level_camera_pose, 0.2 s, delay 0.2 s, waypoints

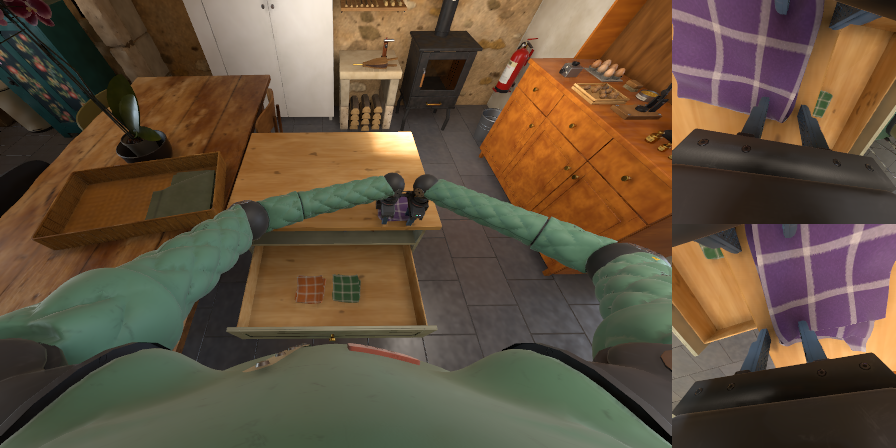R 311 806 584, -3 100 6, 6 -5 100, 40. L 206 807 591, 4 100 5, -6 5 -100, 41. Base. Head 0 55. Camera 1600, 0 82 57, 100 0 0
R578701396497600506506495600040 L551702398504600505494505400041 B500500500 E500500

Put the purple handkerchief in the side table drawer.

R578702397497600505506495600030 L552702399504600504494505400030
